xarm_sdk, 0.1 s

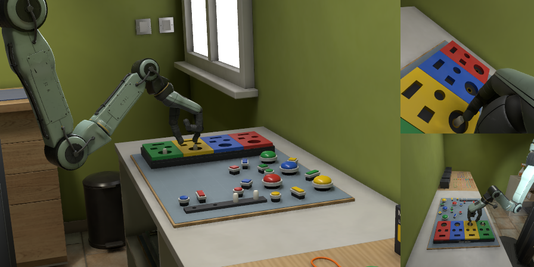R 463 314 89, 0 0 -100, 94 33 0, 13, tips 20 34 149, 20 80 150, 8 52 90, -14 48 79. Base. Camera 679 -1611 572, -9 97 -24, 100 8 -5
arm.set_servo_cartesian([462.6, 314.3, 88.9, 179.9, -0.2, 109.2])
arm.set_gripper_position(97)
arm.move_thumb(19.6, 33.9, 148.7)
arm.move_index(20.4, 80.1, 150.4)
arm.move_middle(7.8, 52.3, 89.7)
arm.move_ring(-13.9, 48.1, 79.2)
base.move(0.0, 0.0, 0.0)

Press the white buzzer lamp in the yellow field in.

arm.set_servo_cartesian([463.5, 314.8, 88.8, 180.0, -0.2, 109.2])
arm.set_gripper_position(91)
arm.move_thumb(19.5, 34.1, 148.7)
arm.move_index(20.1, 78.7, 149.8)
arm.move_middle(7.7, 52.3, 89.6)
arm.move_ring(-13.9, 48.1, 79.3)
